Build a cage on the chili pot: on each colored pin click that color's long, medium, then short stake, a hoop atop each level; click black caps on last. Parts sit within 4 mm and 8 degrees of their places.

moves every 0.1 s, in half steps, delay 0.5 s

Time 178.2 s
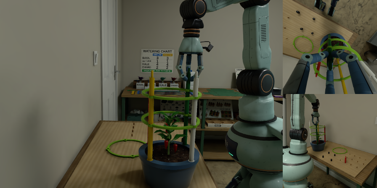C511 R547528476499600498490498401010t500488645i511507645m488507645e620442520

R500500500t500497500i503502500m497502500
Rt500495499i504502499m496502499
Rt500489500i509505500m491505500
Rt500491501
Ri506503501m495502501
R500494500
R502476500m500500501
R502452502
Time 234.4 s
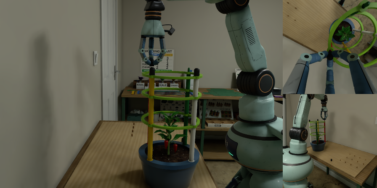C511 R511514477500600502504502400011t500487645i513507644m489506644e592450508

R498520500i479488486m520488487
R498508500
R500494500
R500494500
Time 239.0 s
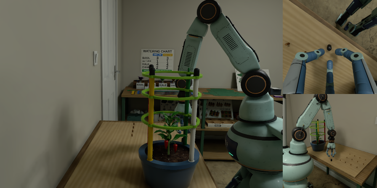C511 R559607549505600502504502400033t500475647i521512647m479512646e575461535

hold
R500516500
R502532502t500501500i499499500m501500500
R502538502t500505498i494497498m505497498
R502536500t500505500i496498500m504498500
R500522500t500504500i496498500
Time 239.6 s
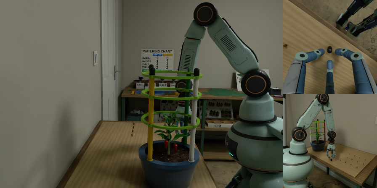C511 R559609549505600503504502400033t500475647i521512647m479512646e574462535

R500508500t500503501i497498501m502499501
Rt500504500i496498500m503498500
Rt500505500i496498500m504498500
Rt500501499i498499499m502499499
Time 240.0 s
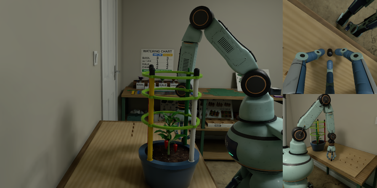C511 R559615549505600502504502400028t500478646i519511646m481511646e568468538

Rt500507497i490494495m510494495
Rt500513493i482490489m517490490
Rt500518491i477487485m522487486
Rt500518490m522487485
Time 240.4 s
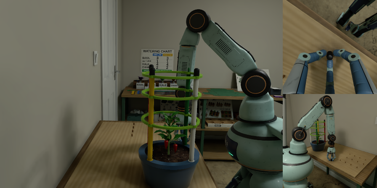C511 R559617549505600503504502400021t500482647i515509647m484510646e567469539

Rt500517491m522488486
R500498500t500515492i481490488m521489487
R500482500i482490488m520489487
R500462498t500514493i482491489m519489488
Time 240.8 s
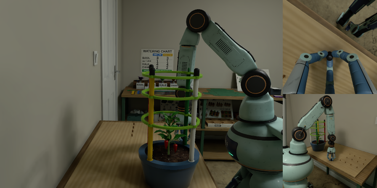C511 R559617549505600503504502400012t500486645i511506645m487507645e567469539

R498434487i483491489m519490489
R496412477t500513493
R495400471i483492490m518490489
R496400467t500512494i484492491m517490490
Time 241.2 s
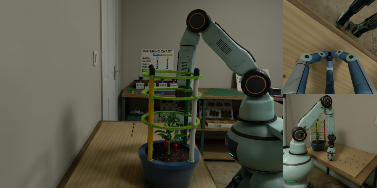C511 R559617549505600503504502400011t500487645i511506645m487507645e567469538

R494398464498500500500
R493400460i485492491m517491490
R491400458498500502500t500511494i485493491m516491490
R492400456i486493492m516492491
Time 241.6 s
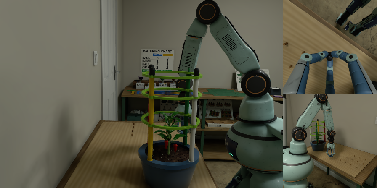C511 R559603546504600503504503400011t500487645i511506645m487507645e579458532

R492402454t500511495m515492491
R490402452m516491491
R489404449498500500500
R489406447t500510495m515492492
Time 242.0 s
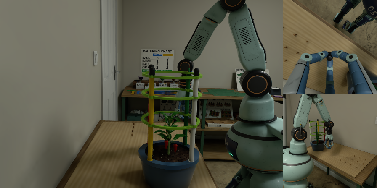C511 R557578538503600503504503400011t500487645i511506645m487507645e607444520

R490406445496500499500i487494493m514493492
R490406443t500509495i488495493
R488410441i489495494m513493493
R489414437498498502500
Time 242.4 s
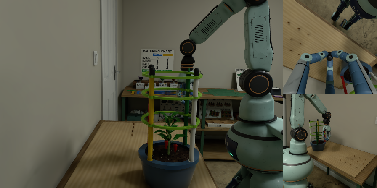C511 R556560529502600503504503400011t500486645i511506645m487507645e621442517

R488414433
R486416430496500499500i487494493m515492492
R485422426t500510495m515492491
R484430420498500500500
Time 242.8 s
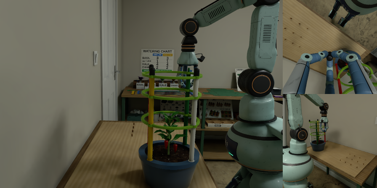C511 R553539517502600502504502400011t500486646i511507645m487507646e632442518

R483440414
R482454409
R483484416496500499500
R485512428496500501500
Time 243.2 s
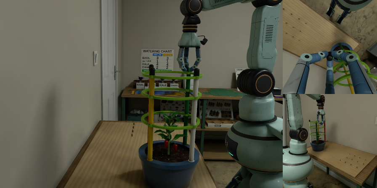C511 R551520503501600501504501400012t500487645i511507645m487507646e634442521

R492526456
R497528481
R499516496
hold
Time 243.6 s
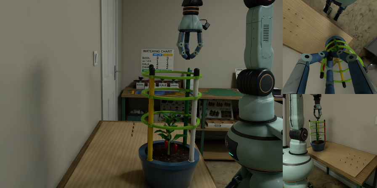C511 R547506483500600501504501400011t500487645i511507645m487507646e623442521

hold
R509506506
R516510511502500500500
R513510508
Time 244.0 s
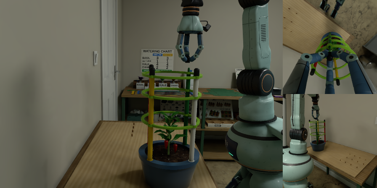C511 R545511475500600500504500400011t500487645i511507645m487507646e619442519

R504512503t499512494i484492491m519491489
R498516500t499517490i478488485m524487483
R498520500t499518490i477488484m525487482
R500522500t499517490
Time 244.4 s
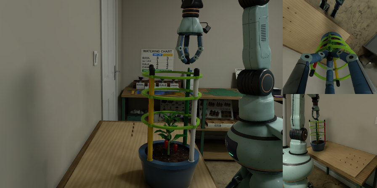C511 R546512476500600500504500400011t500487645i511507645m487507646e621442520

R502524500t499517490
R500526500t499517490m525486482
R500528500
R500526500t499516491i478489485m525487483
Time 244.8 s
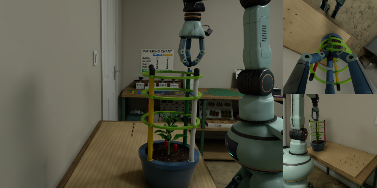C511 R547515476500600501504501400011t500487645i510507645m487507645e621442520

R498520500t500517491i478487485m524486485
R498504500
R500492500
R500492500
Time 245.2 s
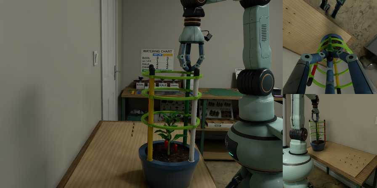C511 R547519476499600500504501400010t500488645i510506645m487508645e621442520

R500494500
hold
hold
R500496500t500509496i488493493m513492493
